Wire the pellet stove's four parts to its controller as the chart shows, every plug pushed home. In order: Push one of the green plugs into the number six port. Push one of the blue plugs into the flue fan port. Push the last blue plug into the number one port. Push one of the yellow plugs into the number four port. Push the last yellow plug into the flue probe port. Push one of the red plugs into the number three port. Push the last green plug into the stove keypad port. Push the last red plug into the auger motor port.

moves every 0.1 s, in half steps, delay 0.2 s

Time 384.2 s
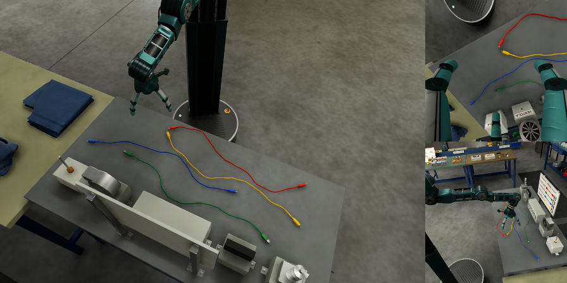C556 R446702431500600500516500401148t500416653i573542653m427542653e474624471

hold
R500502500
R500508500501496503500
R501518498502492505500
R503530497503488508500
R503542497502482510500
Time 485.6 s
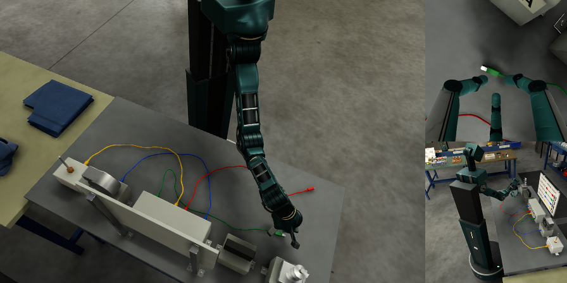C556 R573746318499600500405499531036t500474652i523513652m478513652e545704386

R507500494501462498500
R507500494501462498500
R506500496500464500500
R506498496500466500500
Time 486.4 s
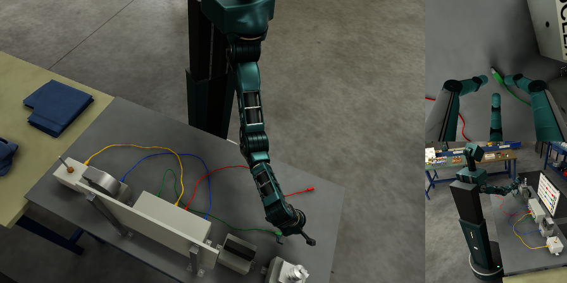C556 R575745316500600500402500481036t500474652i523513652m478513652e547693377

hold
hold
R500512500
R500524500
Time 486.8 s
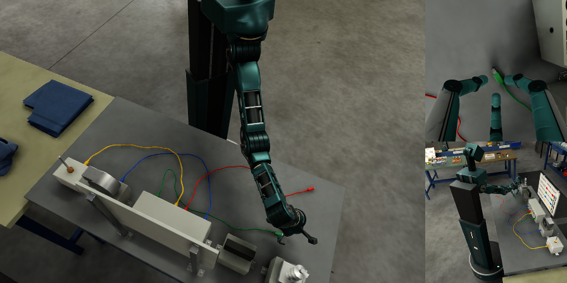C556 R575745316500600500403500477036t500474652i523513652m478513652e547692377

R500530500
R500526500
R500522500
R500518500
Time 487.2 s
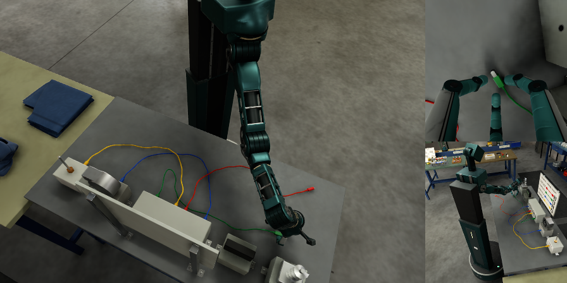C556 R575750316500600500403500478036t500474652i523513652m478513652e547692377

R500510500
hold
R500502500
Rt500503500i498499500m502499500
Rt500505500i496498500m504498500
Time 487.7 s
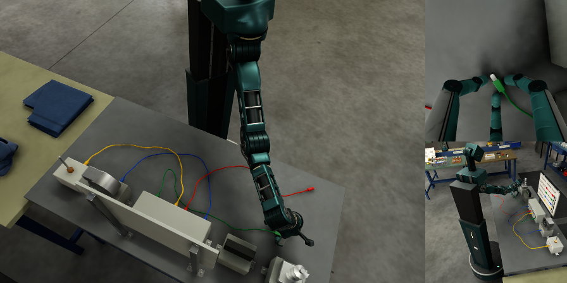C556 R575753316500600500403500478035t500474652i523513652m478513652e547692377

hold
Rt500505500i496498500m504498500
Rt500505500i496498500m504498500
Ri496498500m504498500
Rt500505500i496498500m504498500
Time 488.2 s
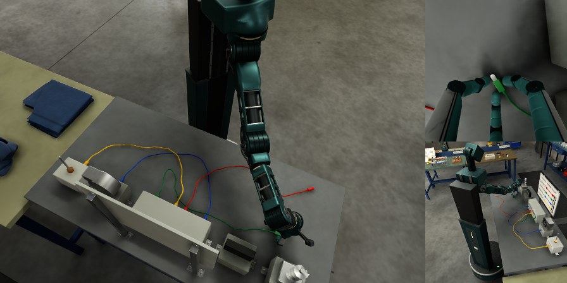C556 R575753316500600500403500478024t500480652i518511652m482510652e547692377

Rt500505500i496498500m504498500
Rt500500501i501500500m504498500
Rt500501499i498499499m501499499
Rt500512494i484491491m514492492
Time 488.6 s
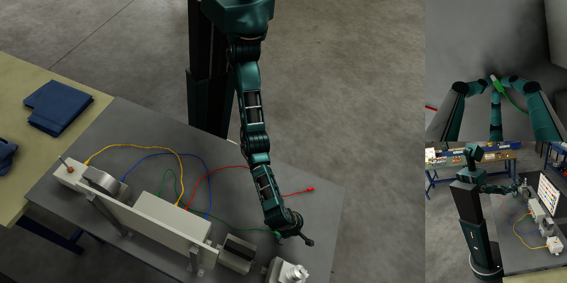C556 R575752316500600500403500478018t500484653i516509653m485508653e547692377

Rt500523487i471483480m526485481
Rt500529481i464479470m532481472
Rt500525483i464479471m529483474
Rt500521485m526485477
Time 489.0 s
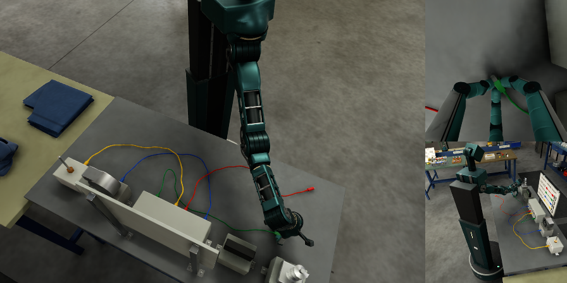C556 R575753316500600500403500478007t500491649i517510652m493504648e547692377

hold
hold
R504492506
R508482512501500498500
R513478525
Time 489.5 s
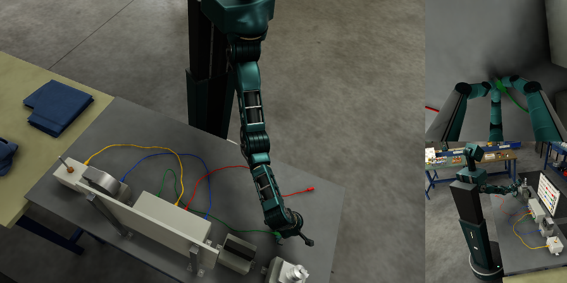C556 R575753316500600500403500478006t500493648i517510652m494504648e547693378

R519478538500498500500
R528484557502496501500
R535488571502496501500
R538496579
